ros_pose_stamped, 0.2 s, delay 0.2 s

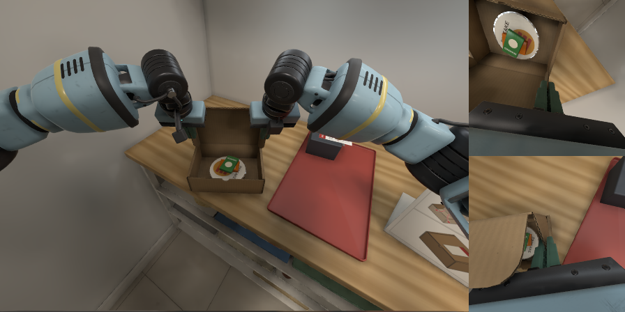R 584 -90 181, 39 3 -92, 6 -100 -1, 3. L 591 128 178, 38 -1 -92, 4 100 1, 3. Base. Head 0 45. Camera 182 0 492, 71 0 -71, 0 -100 0
right_pose: {position: {x: 0.5841, y: -0.0902, z: 0.1807}, orientation: {x: -0.980, y: -0.028, z: -0.199, w: 0.012}}
right_gripper: {position: 0.0030}
left_pose: {position: {x: 0.5906, y: 0.1281, z: 0.1781}, orientation: {x: 0.019, y: 0.981, z: 0.001, w: 0.195}}
left_gripper: {position: 0.0028}
base: {forward: 0.0000, left: 0.0000, turn_left: 0.000}
head: {pan: 0.001, tilt: 0.785}

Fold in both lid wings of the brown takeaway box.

right_pose: {position: {x: 0.5602, y: -0.0804, z: 0.1536}, orientation: {x: -0.945, y: 0.031, z: -0.327, w: 0.011}}
right_gripper: {position: 0.0000}
left_pose: {position: {x: 0.5655, y: 0.1198, z: 0.1520}, orientation: {x: -0.035, y: 0.945, z: -0.002, w: 0.324}}
left_gripper: {position: 0.0005}
base: {forward: -0.0001, left: 0.0000, turn_left: 0.000}
